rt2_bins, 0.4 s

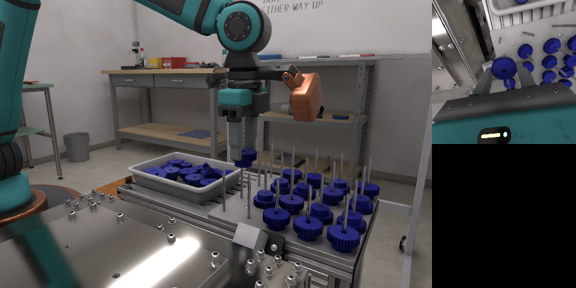R 855 -68 144, 0 0 -100, 29 96 0, 50. Camera 960 -615 300, -27 93 -25, 96 28 -1

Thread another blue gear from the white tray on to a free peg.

0 132 126 128 128 128 126 161
